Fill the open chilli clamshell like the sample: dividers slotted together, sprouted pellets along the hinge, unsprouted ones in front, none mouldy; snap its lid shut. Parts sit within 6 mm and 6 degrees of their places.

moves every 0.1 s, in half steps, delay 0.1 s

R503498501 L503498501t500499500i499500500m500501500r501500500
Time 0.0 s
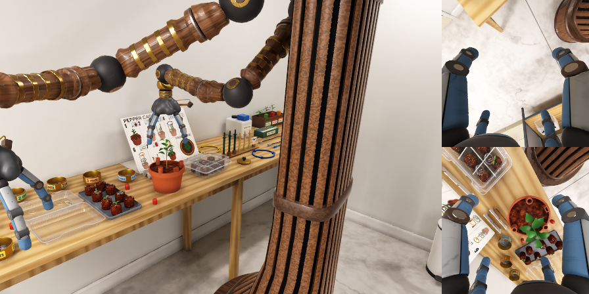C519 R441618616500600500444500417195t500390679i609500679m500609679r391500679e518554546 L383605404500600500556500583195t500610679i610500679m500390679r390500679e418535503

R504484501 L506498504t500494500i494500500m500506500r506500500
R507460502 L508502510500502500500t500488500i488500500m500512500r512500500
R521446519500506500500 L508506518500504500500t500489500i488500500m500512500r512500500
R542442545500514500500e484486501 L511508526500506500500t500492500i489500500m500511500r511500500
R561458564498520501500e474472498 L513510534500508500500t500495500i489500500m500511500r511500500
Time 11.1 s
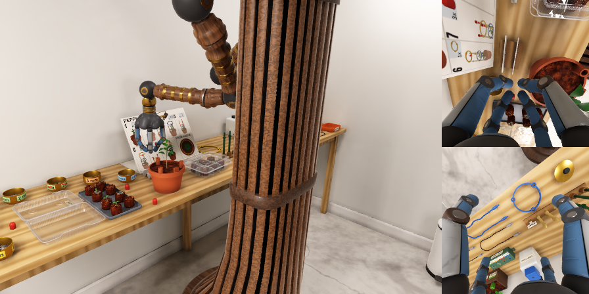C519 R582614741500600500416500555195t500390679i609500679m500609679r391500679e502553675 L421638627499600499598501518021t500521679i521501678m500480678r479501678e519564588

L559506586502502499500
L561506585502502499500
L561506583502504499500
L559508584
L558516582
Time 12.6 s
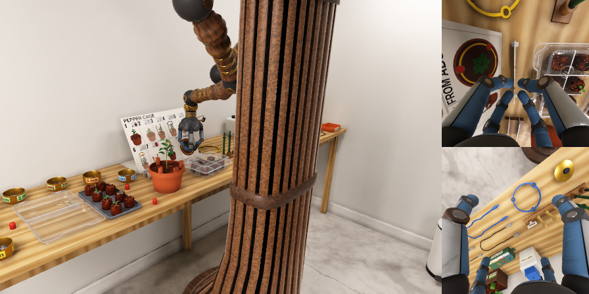C519 R582614741500600500416500555195t500390679i609500679m500609679r391500679e501553675 L463658686499600499599501513021t500521679i521501678m500480678r479501678e517552603

hold
hold
hold
hold
L500498494
hold
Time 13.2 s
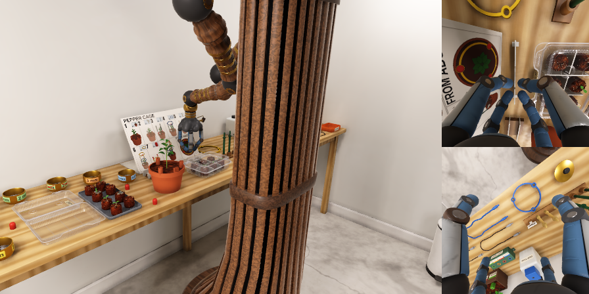C519 R582614741500600500416500555195t500390679i609500679m500609679r391500679e502553675 L462658685500600500599500513021t500521679i521501678m500480678r479501678e517552603

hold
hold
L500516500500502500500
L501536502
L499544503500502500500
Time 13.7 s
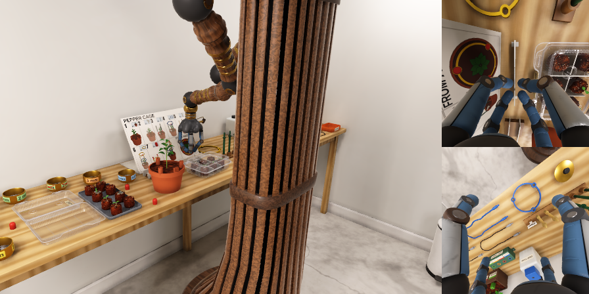C519 R582614741500600500416500555195t500390679i609500679m500609679r391500679e502553675 L462660686499600500599501512021t500521679i521501678m500480678r479501678e516552603

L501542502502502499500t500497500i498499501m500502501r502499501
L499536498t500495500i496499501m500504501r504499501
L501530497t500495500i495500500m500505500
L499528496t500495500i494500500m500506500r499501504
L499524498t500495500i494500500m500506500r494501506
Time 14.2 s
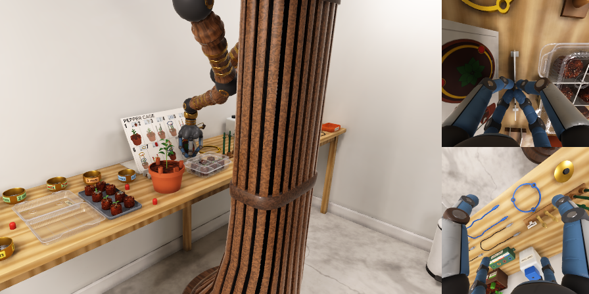C519 R582614741500600500416500555195t500390679i609500679m500609679r391500679e502553675 L462668686499600500599501511013t500516679i517500679m500483679r495499671e509554604

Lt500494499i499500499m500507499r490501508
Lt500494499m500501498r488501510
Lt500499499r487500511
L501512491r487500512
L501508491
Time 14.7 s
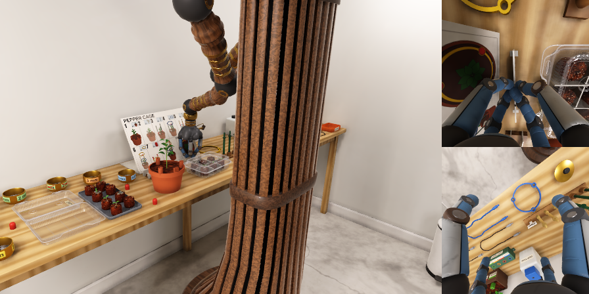C519 R582614741500600500416500555195t500390679i609500679m500609679r391500679e502553675 L462669687500600501599500512009t500513680i517499679m501485679r504500667e509555604

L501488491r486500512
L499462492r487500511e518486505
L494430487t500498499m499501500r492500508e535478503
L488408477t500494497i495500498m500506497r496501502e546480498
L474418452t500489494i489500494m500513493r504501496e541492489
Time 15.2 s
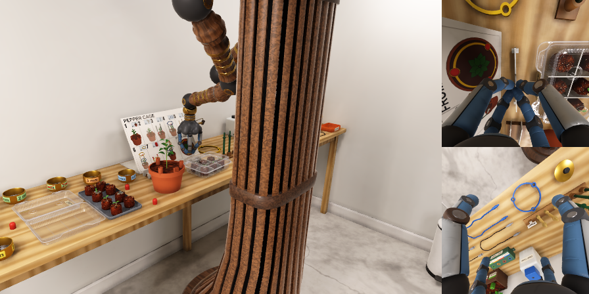C519 R581615741500600500416500555195t500390679i609500679m500609679r391500679e502553675 L461659685500600501599500511012t500515680i516500679m500483680r497499677e515553603

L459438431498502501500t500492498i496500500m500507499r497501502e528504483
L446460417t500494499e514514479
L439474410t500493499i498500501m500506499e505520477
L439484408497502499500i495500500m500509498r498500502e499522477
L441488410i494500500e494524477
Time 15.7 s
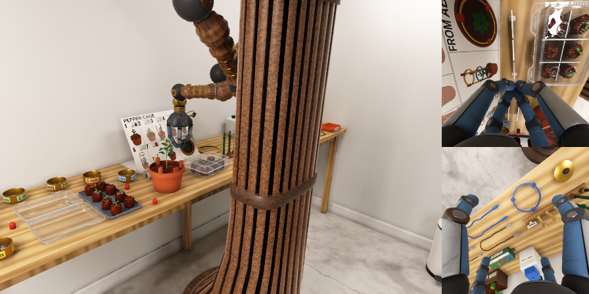C519 R582614741500600500416500555195t500390679i609500679m500609679r391500679e501553675 L448646666500600501599500510009t500513682i513499679m501484681r496499677e524555596

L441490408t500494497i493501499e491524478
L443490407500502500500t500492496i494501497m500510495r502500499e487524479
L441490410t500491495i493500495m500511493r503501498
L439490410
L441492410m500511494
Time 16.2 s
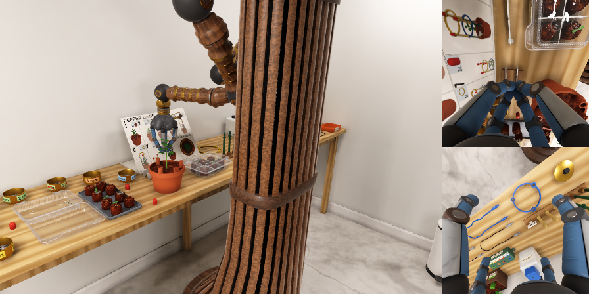C519 R582614741500600500416500555195t500390679i609500679m500609679r391500679e502553675 L432643641500600501600500509007t500512681i511500680m502485682r496498677e522562588

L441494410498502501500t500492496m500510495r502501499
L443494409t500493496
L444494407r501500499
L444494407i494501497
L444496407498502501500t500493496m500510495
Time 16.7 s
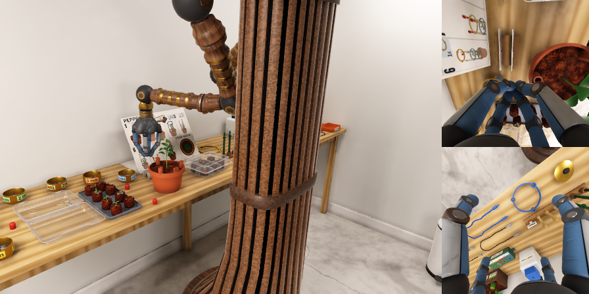C519 R582614741500600500416500555195t500390679i609500679m500609679r391500679e502553675 L416642617500600501600500508007t500512681i511499680m502485682r496498677e516569583

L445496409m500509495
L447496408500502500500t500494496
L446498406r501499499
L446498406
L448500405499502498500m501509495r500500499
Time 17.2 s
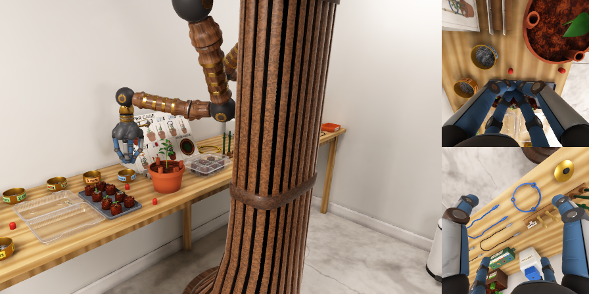C519 R582614741500600500416500555195t500390679i609500679m500609679r391500679e502553675 L400641592499600501600500506008t500512680i511500680m502485681r496498677e505576577

L450504405t500494497
L450506405m501508496e450528462
L450508405501502502500e450528455
L452510404e449524453
L454512404t500495497e449522452
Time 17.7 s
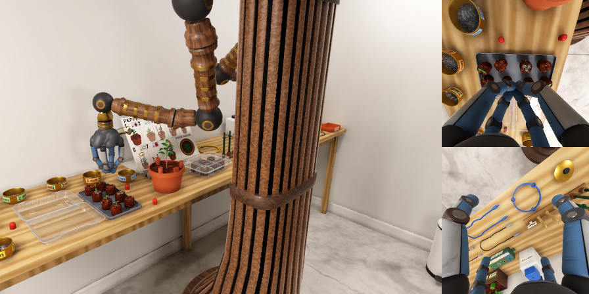C519 R582614741500600500416500555195t500390679i609500679m500609679r391500679e502553675 L386642566500600500600500504007t500512680i511500680m503485681r495498676e491584568

L454516404r500501500e449522445
L455520405500502500500m500507496
L456520405
L456522405
L456524405501502502500m501507496e460518408
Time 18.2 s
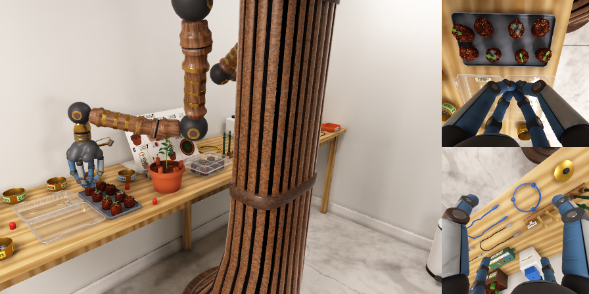C519 R582614741500600500416500555195t500390679i609500679m500609679r391500679e502553675 L374647541501600500600499503008t500513680i511500680m503485681r495498676e477589552

L456524405i494500497e463514386
L461524412t500495497e467508372
L467524418e471500373
L476528440501502502500
L484532470m500506497
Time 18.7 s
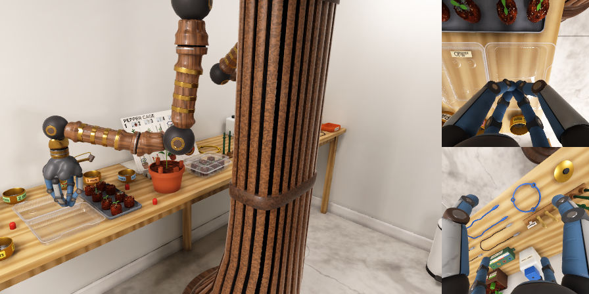C519 R581614741500600500416500555195t500390679i609500679m500609679r391500679e502553675 L363655517501600500600499502008t500513680i511500680m503485680r495498676e467592521

L494526487
L499510498
hold
Lm501506497
hold
